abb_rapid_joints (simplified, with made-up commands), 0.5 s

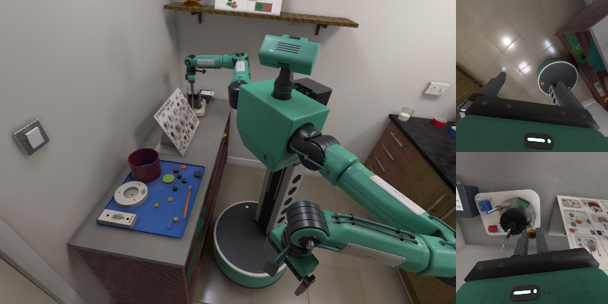R joints 81 128 -93 76 -82 82 -28, 48 -880 215, -1 1 -100, 42 91 1, 17. L joints 4 88 12 126 98 -104 37, 389 448 314, 0 0 -100, 0 -100 0, 110. Torso joints 663. Base. Camera 675 564 900, -44 -64 -63, -85 52 7
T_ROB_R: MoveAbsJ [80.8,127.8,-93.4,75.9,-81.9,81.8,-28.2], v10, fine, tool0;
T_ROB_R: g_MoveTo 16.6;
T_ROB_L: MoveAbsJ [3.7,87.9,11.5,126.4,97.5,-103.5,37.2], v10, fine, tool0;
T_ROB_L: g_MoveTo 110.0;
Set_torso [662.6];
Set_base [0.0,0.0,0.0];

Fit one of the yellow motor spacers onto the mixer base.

T_ROB_R: MoveAbsJ [81.3,127.6,-94.9,75.7,-81.9,80.6,-28.3], v30, fine, tool0;
T_ROB_R: g_MoveTo 0.0;
Set_base [0.1,0.0,0.0];
